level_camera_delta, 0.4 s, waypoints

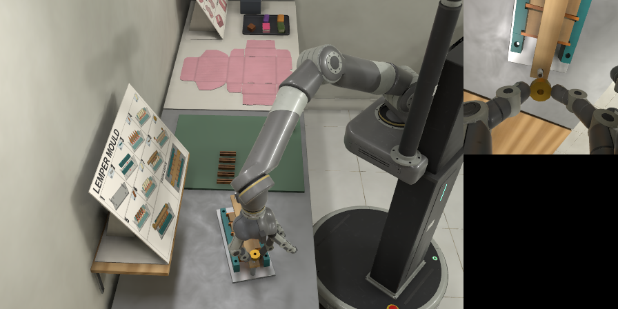R 44 1139 836, 4 100 1, 93 -4 36, 25, tips 0 -25 176, 30 95 177, 0 23 178, -30 102 174. Base. Camera 1269, -1 68 74, 100 2 0

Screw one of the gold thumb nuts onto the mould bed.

R496503510500500500485t500506498i500500500m500491497r500505497 B500500500
